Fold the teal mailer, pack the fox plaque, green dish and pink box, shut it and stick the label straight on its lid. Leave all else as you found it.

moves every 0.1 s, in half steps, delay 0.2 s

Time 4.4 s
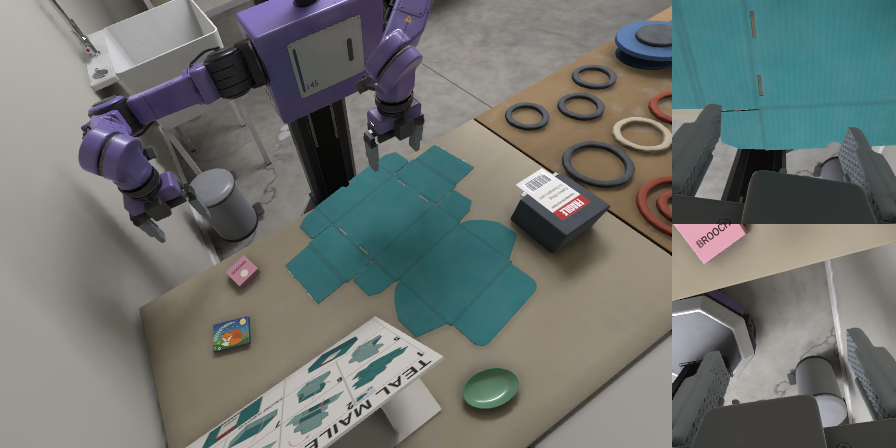C556 R398630342500600500411500455094e352602406 L514629376500600500411500455094e545543447

hold
R500496500 L500496500
R500484500e500484500 L500484500e500484500
R500466500e500466500 L500466500e500466500
R502450501e500452500 L502450501e500452500
R501438503e502448496 L501438503e500446504
R502440501e501448498 L502442501e501448503
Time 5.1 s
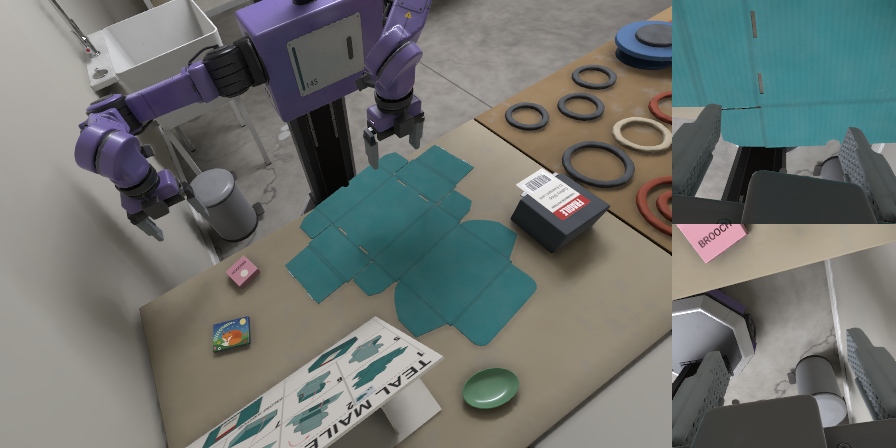C556 R398626341500600500411500455094e352597406 L514625375500600500411500455094e545538447

R500444500e501448498 L500444500e499448502
R500448500e500448500 L500448500e500450500
R500452500e500450500 L500452500e500450500
R500452500e500450500 L500452500e501450498
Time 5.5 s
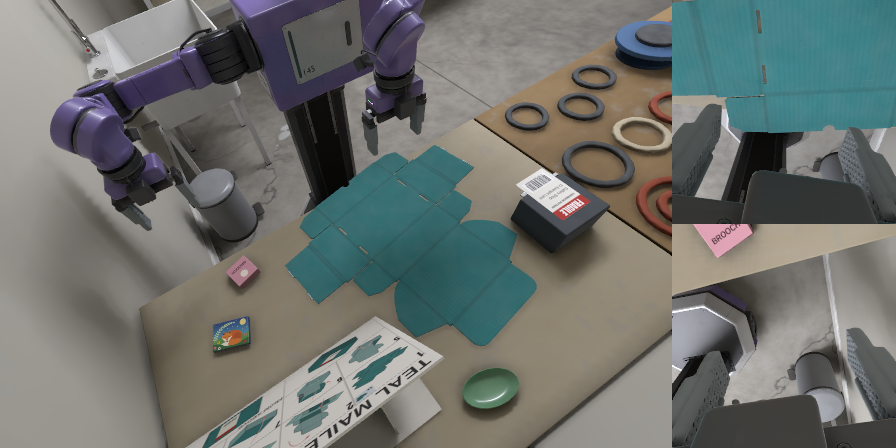C556 R398615342500600500411500455094e352588406 L515615376500600500411500455094e545529448

R500452500e500450500 L500452500e501450498
R500456500e499450502 L500456500e499450497
R500468500e498460504 L500470500e500460496
hold
